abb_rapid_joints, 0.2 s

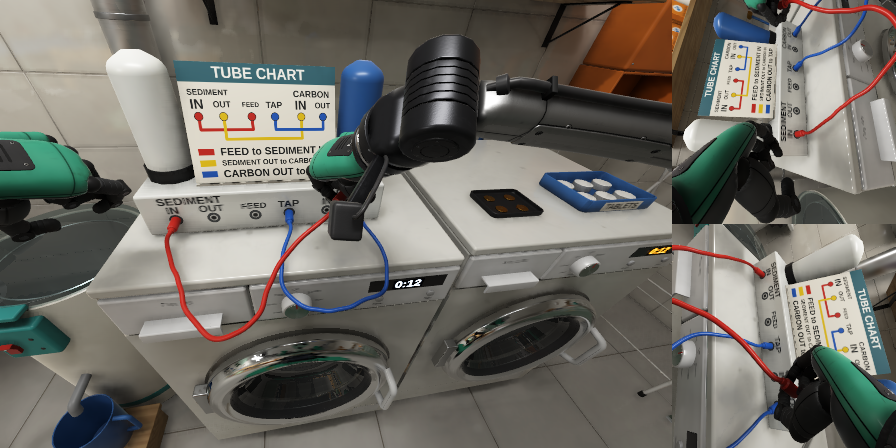R joints 127 53 -92 127 66 -72 27, 528 -108 102, 35 -30 -89, 72 69 4, 0, tips 17 40 107, 19 50 108, 7 45 62, -10 43 56, -22 42 51. L joints 123 80 -87 131 76 -60 -7, 524 227 109, 46 28 -85, -59 81 -5, 18, tips 17 -24 106, 17 -70 108, 6 -43 74, -10 -40 66, -21 -39 60. Torso joints 126. Base. Camera 220 -19 318, 76 -19 -62, -20 -98 6
T_ROB_R: MoveAbsJ [126.9,53.4,-91.9,127.2,66.1,-71.9,27.1], vmax, fine, tool0;
T_ROB_R: g_MoveTo 0.0;
T_ROB_R: Set_thumb [17.2,39.8,106.6];
T_ROB_R: Set_index [19.4,49.5,107.6];
T_ROB_R: Set_middle [6.5,45.0,62.4];
T_ROB_R: Set_ring [-10.5,42.9,55.8];
T_ROB_R: Set_little [-21.8,41.9,51.1];
T_ROB_L: MoveAbsJ [123.0,79.9,-87.3,131.3,76.2,-60.2,-6.6], vmax, fine, tool0;
T_ROB_L: g_MoveTo 17.8;
T_ROB_L: Set_thumb [17.0,-23.9,106.1];
T_ROB_L: Set_index [16.8,-70.0,107.8];
T_ROB_L: Set_middle [6.0,-43.4,74.2];
T_ROB_L: Set_ring [-9.9,-40.3,65.9];
T_ROB_L: Set_little [-20.9,-39.0,59.9];
Set_torso [126.0];
Set_base [0.0,0.0,0.0];

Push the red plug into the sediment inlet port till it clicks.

T_ROB_R: MoveAbsJ [127.2,56.3,-91.0,126.7,68.2,-76.2,31.2], vmax, fine, tool0;
T_ROB_R: Set_thumb [18.4,49.5,101.4];
T_ROB_R: Set_index [21.6,41.2,101.6];
T_ROB_R: Set_middle [6.5,44.8,62.8];
T_ROB_R: Set_ring [-10.7,43.2,55.3];
T_ROB_R: Set_little [-21.4,41.8,51.2];
T_ROB_L: MoveAbsJ [124.6,80.1,-85.8,131.2,77.0,-66.6,-1.4], vmax, fine, tool0;
T_ROB_L: g_MoveTo 18.0;
T_ROB_L: Set_thumb [17.2,-23.3,106.7];
T_ROB_L: Set_index [16.7,-70.5,108.1];
T_ROB_L: Set_middle [5.8,-43.2,74.3];
T_ROB_L: Set_ring [-9.9,-40.2,65.4];
T_ROB_L: Set_little [-20.6,-39.1,60.0];
Set_base [0.1,-0.1,0.0];
